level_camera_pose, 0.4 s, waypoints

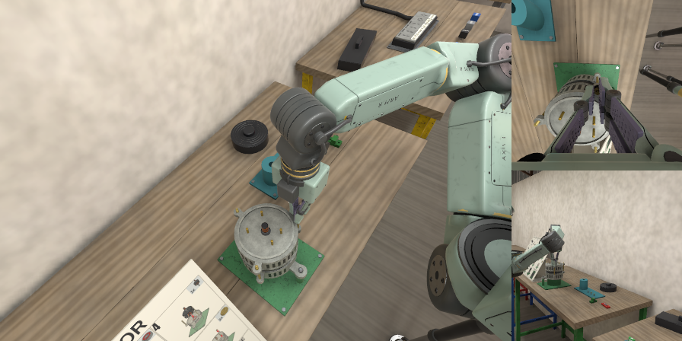R 37 516 287, 0 100 0, 80 0 -61, 6. Base. Camera 700, -8 79 60, 100 10 0
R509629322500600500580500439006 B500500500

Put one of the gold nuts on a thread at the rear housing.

R509629322500600500591500458021
